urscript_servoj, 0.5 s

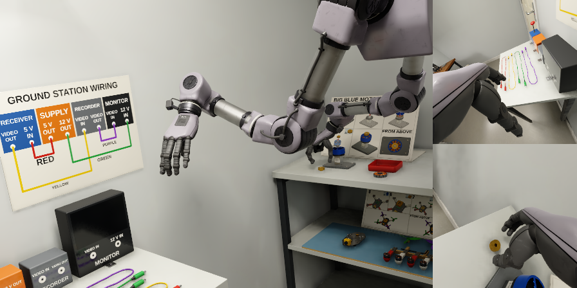R joints 11 25 72 44 -52 -38, 516 -442 46, 2 -6 -100, 93 37 0, 56, tips 15 11 124, 24 82 125, 5 81 125, -11 39 63, -27 37 58. L joints 24 1 89 -40 -115 93, 485 385 254, 9 3 -100, 33 -95 0, 96, tips 15 12 123, 26 -105 124, 5 -106 125, -16 -106 122, -40 -102 103. Torso joints 805. Base. Camera -362 1111 516, 68 -71 -19, -74 -67 -12
servoj([0.1921, 0.4433, 1.2554, 0.7609, -0.8997, -0.6650]) # right
rq_move(107) # right
set_thumb([0.015, 0.011, 0.124]) # right
set_index([0.024, 0.082, 0.125]) # right
set_middle([0.005, 0.081, 0.125]) # right
set_ring([-0.011, 0.039, 0.063]) # right
set_little([-0.027, 0.037, 0.058]) # right
servoj([0.4175, 0.0132, 1.5564, -0.7043, -2.0107, 1.6305]) # left
rq_move(0) # left
set_thumb([0.015, 0.012, 0.123]) # left
set_index([0.026, -0.105, 0.124]) # left
set_middle([0.005, -0.106, 0.125]) # left
set_ring([-0.016, -0.106, 0.122]) # left
set_little([-0.040, -0.102, 0.103]) # left
set_torso([0.805])
set_base([0.000, 0.000, 0.0000])

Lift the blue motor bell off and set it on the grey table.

servoj([-0.0421, 0.5394, 1.6863, 0.3354, -0.8803, -0.3883]) # right
rq_move(54) # right
set_thumb([0.015, 0.002, 0.124]) # right
set_index([0.024, 0.092, 0.125]) # right
set_middle([0.005, 0.092, 0.125]) # right
set_ring([-0.011, 0.040, 0.066]) # right
set_little([-0.027, 0.038, 0.059]) # right
set_base([0.000, 0.000, -0.0004])
